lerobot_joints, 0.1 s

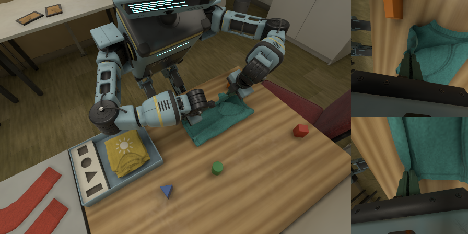R joints 123 29 -88 103 108 -96 -11, 430 -96 784, -37 1 -93, 93 -5 -37, 3. L joints 126 32 -86 100 111 -103 -21, 455 136 823, -37 1 -93, 93 -2 -37, 3. Torso joints 255. Base. Camera 813 -334 1456, -51 25 -83, 52 85 -6
{"right_j1.pos": 123.1, "right_j2.pos": 28.7, "right_j3.pos": -88.4, "right_j4.pos": 103.3, "right_j5.pos": 108.2, "right_j6.pos": -95.9, "right_j7.pos": -11.2, "right_grip.pos": 3, "left_j1.pos": 126.3, "left_j2.pos": 32.5, "left_j3.pos": -85.9, "left_j4.pos": 99.8, "left_j5.pos": 111.1, "left_j6.pos": -102.5, "left_j7.pos": -21.2, "left_grip.pos": 2, "t1.pos": 255.2, "forward.pos": 0.0, "left.pos": 0.0, "turn_left.pos": 0.0}

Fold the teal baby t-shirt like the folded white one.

{"right_j1.pos": 122.4, "right_j2.pos": 28.0, "right_j3.pos": -88.3, "right_j4.pos": 100.7, "right_j5.pos": 110.0, "right_j6.pos": -97.2, "right_j7.pos": -12.7, "right_grip.pos": 0, "left_j1.pos": 125.4, "left_j2.pos": 30.8, "left_j3.pos": -86.1, "left_j4.pos": 95.0, "left_j5.pos": 111.8, "left_j6.pos": -103.9, "left_j7.pos": -23.4, "left_grip.pos": 0, "t1.pos": 255.2, "forward.pos": 0.0, "left.pos": -0.1, "turn_left.pos": 0.0}
